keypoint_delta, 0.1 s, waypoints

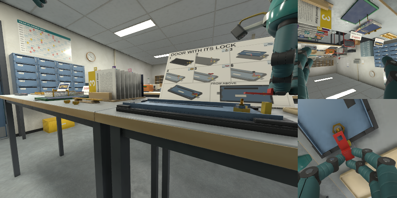R 229 -6 181, 0 100 2, 83 0 55, 5, tips 0 -13 144, 12 15 146, -12 4 145. L -403 -275 338, -9 50 86, -100 -8 -6, 126, tips 0 75 145, 12 -74 147, -12 -74 147. Base. Camera 60, 0 9 100, 100 0 0

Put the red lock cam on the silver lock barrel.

R466502511548499493540493487t500507497i500488495m500500500 L501501500 B500500500
